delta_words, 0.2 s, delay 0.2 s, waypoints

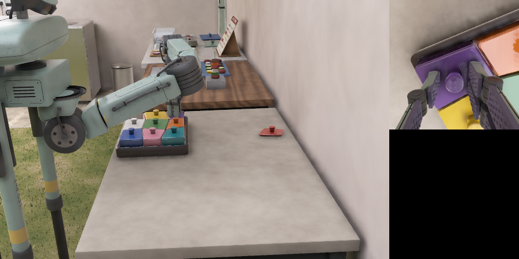R -89 507 1585, 0 100 0, -36 0 -93, 36. Base. Camera 1409, -1 35 94, 100 4 0

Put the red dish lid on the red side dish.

R up 18 B500500500
